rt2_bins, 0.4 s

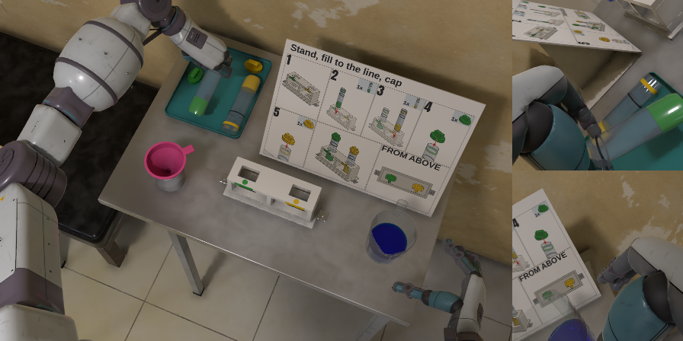R 693 -2 109, 11 84 -53, 99 -13 0, 119, tips 21 -12 152, 30 126 155, 6 129 154. L 724 656 92, 27 7 -96, -33 94 -3, 17, tips 21 -32 153, 23 -84 154, 9 -54 82. Camera 226 2 1281, 29 30 -91, 71 -70 -1

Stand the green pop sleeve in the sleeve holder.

0 128 128 128 128 128 128 0 128 128 128 128 128 128 128 128 128 108 109 160 137 80 123 250 128 128 128 128 128 128 128 127 127
